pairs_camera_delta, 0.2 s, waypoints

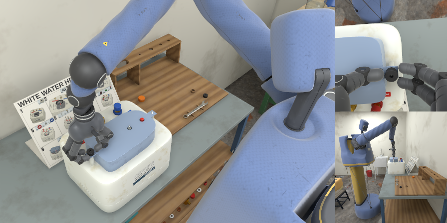R -252 138 1054, -7 71 70, -78 40 -48, 25, tips 0 -25 158, 15 23 160, -15 23 160. Base. Camera 1113, 7 -71 -70

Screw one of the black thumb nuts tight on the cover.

position x=-1 y=-1 z=+0 rotation rx=+1.4 ry=-17.3 rz=-17.0 grip=+1 thumb thumb_x=+0 thumb_y=+0 thumb_z=+0 index index_x=+0 index_y=+0 index_z=+0 middle middle_x=+0 middle_y=+0 middle_z=+0 | base forward=+0 left=+0 turn_left=+0.0
